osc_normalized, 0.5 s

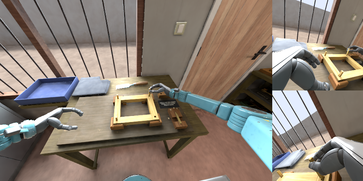R 614 -192 121, 8 95 -30, 99 -6 8, 3, tips 21 38 124, 21 57 125, 5 55 125. L 406 231 180, -4 -82 -58, -100 5 0, 56, tips 15 -11 124, 21 -82 126, 4 -82 126. Base. Head -9 43. Camera 146 -12 575, 72 -11 -68, -15 -99 0

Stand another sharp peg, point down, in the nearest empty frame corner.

[0.000, -0.001, 0.116, -0.012, 0.033, -0.001, 0.81, 0.012, -0.133, 0.047, 0.007, 0.095, 0.030, -0.001, 0.067, 0.023, 0.000, 0.000, 0.000, 0.000, 0.000, 0.000, -0.17, 0.000, 0.000, 0.000, 0.000, 0.000, 0.000, 0.000, 0.000, 0.000, 0.000, 0.000, 0.000, 0.000, 0.000]
